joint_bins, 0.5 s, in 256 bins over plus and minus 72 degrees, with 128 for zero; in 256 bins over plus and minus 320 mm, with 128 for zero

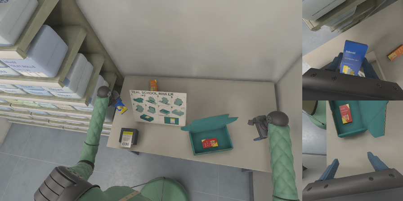R joints 30 36 -29 94 58 -103 -98, 757 -316 216, -11 19 -98, 80 61 3, 88. L joints -6 24 21 113 27 -108 60, 543 574 184, 9 2 -100, 93 -36 8, 57. Torso joints 939. Base. Camera 324 -118 1325, 27 36 -89, 50 -84 -19

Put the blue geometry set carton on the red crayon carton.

128 128 128 128 128 128 128 203 111 135 104 151 127 137 101 110 128 128 128 128
